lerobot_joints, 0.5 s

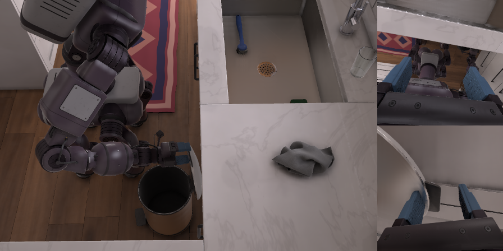R joints -10 43 -5 116 -120 -24 -130, 451 -382 620, 97 15 -16, 12 25 96, 63. L joints 156 47 -68 101 124 -104 95, 553 -41 1189, 0 0 -100, 0 -100 0, 94. Torso joints 71. Camera 473 -1083 1971, -1 52 -85, 100 -1 -1
{"right_j1.pos": -9.8, "right_j2.pos": 42.8, "right_j3.pos": -5.4, "right_j4.pos": 115.9, "right_j5.pos": -120.3, "right_j6.pos": -23.6, "right_j7.pos": -130.5, "right_grip.pos": 67, "left_j1.pos": 156.2, "left_j2.pos": 46.9, "left_j3.pos": -68.3, "left_j4.pos": 100.8, "left_j5.pos": 124.0, "left_j6.pos": -103.7, "left_j7.pos": 95.1, "left_grip.pos": 100, "t1.pos": 70.5}

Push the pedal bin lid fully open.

{"right_j1.pos": -4.8, "right_j2.pos": 44.9, "right_j3.pos": -6.9, "right_j4.pos": 113.7, "right_j5.pos": -120.8, "right_j6.pos": -23.5, "right_j7.pos": -128.2, "right_grip.pos": 67, "left_j1.pos": 156.2, "left_j2.pos": 46.8, "left_j3.pos": -68.4, "left_j4.pos": 100.6, "left_j5.pos": 123.9, "left_j6.pos": -103.7, "left_j7.pos": 95.0, "left_grip.pos": 100, "t1.pos": 70.6}
